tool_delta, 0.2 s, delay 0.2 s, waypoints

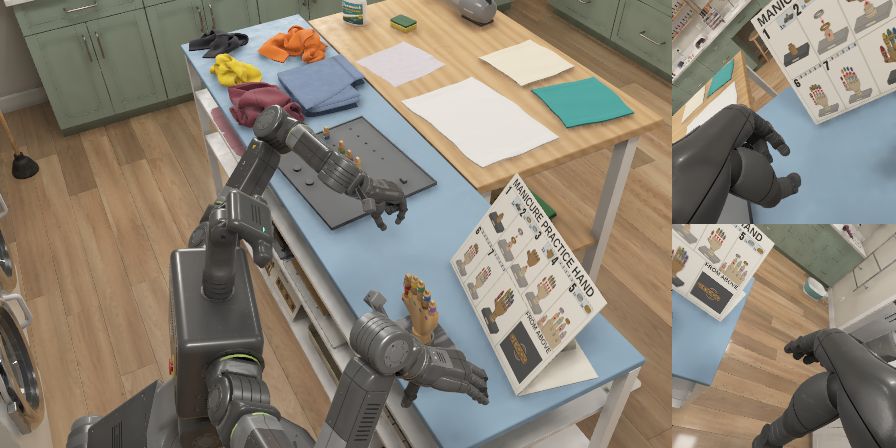R 120 974 631, 0 100 0, 97 0 24, 96, tips 15 -12 123, 21 106 124, 4 106 125, -13 107 122, -28 104 102. L 70 1095 1178, 7 100 3, -90 7 -42, 12, tips 15 -28 124, 15 -66 125, 6 -43 73, -10 -40 66, -21 -39 60. Base. Camera 1296, -4 68 73, 100 5 0

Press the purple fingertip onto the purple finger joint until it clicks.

R500500500501499500500t500500500 L447488511500500502499t500500500i500500500m500500501r500499501l500500500 B500500500
